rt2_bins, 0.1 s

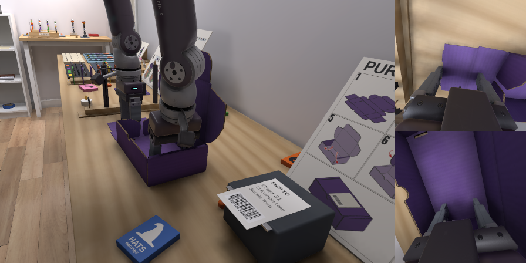R 453 -112 17, 0 23 -97, 100 0 0, 60. L 427 147 16, 0 -5 -100, 8 -100 5, 82. Base. Camera 267 -589 318, 42 81 -40, 90 -44 6

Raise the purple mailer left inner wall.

0 128 128 128 128 128 128 93 128 127 132 128 128 128 37 128 128 128
